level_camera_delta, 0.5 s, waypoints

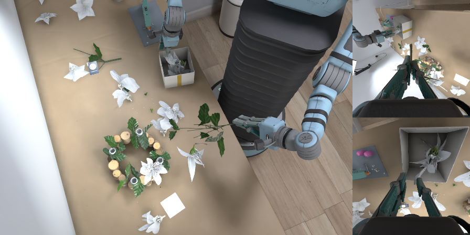R -58 1085 759, -19 98 9, 19 12 -97, 25. L 199 940 377, -64 56 53, 16 76 -62, 2. Camera 1230, -1 92 39, 100 1 0

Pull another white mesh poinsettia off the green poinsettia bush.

R506478431484558483504 L534567565481513531498
